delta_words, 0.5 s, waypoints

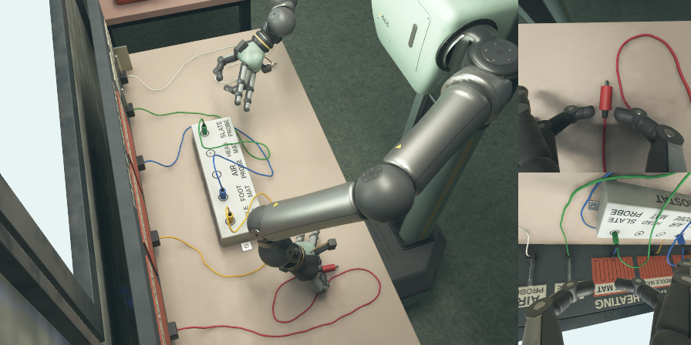R -113 1052 1026, -71 55 -45, 52 -3 -85, 25, tips 0 -22 129, 23 101 130, 0 21 131, -23 102 130. L 146 1222 554, 51 84 18, 22 7 -97, 24, tips 0 22 128, 23 -103 128, 0 -20 130, -23 -103 128. Base. Camera 1225, -1 82 57, 100 1 0

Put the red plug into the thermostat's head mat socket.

R left 1 near 1t500500500i500502498m500500500r500502499 L down 5 away 1 tipaway 1 close 9t500496500i500501500m500506500r500501501 B500500500
